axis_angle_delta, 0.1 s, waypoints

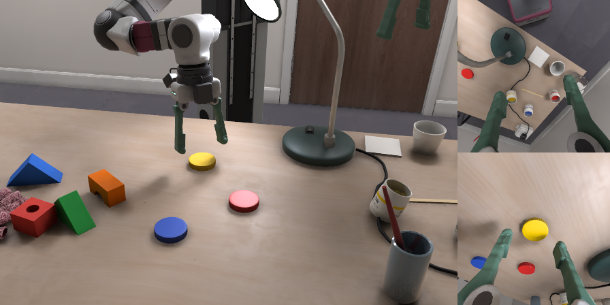R 338 -411 54, 21 -3 -98, 17 98 0, 75. L 522 -77 274, 0 0 -100, 0 100 0, 100. Camera 1047 -880 533, -68 52 -51, 60 80 2

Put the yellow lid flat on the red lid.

right position: 0.0 0.1 -2.3; rotation: 0.39 0.45 0.80 0.5
left position: 0.0 0.0 0.0
